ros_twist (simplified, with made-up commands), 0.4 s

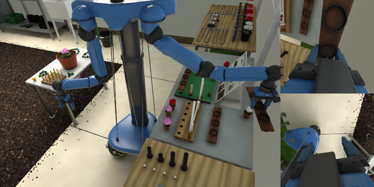R 266 -450 66, 0 0 -100, 0 -100 0, 94. L 273 830 304, 0 0 -100, -7 100 0, 55. Base. Camera 1131 437 1097, -71 -23 -66, -24 97 -8

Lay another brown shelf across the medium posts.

right_twist: {linear: {x: 0.000, y: 0.000, z: 0.000}, angular: {x: 0.00, y: 0.00, z: 0.00}}
right_gripper: {position: 0.094}
left_twist: {linear: {x: 0.000, y: 0.000, z: 0.000}, angular: {x: 0.00, y: 0.00, z: 0.00}}
left_gripper: {position: 0.045}
cmd_vel: {linear: {x: 0.166, y: -0.150}, angular: {z: 0.569}}
